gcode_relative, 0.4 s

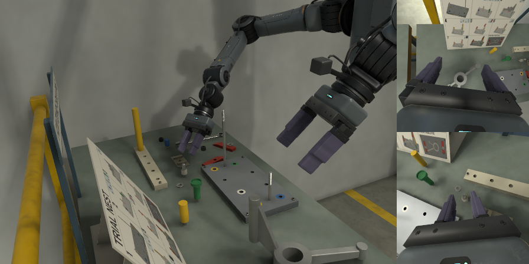R 609 -261 93, 63 37 -69, 50 -87 0, 36. L 571 246 307, 65 -17 -74, -26 -97 0, 94. Camera 919 677 587, -32 -86 -40, -92 38 -6

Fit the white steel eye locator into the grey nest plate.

T1 G91 G1 X13.0 Y7.7 Z-26.3
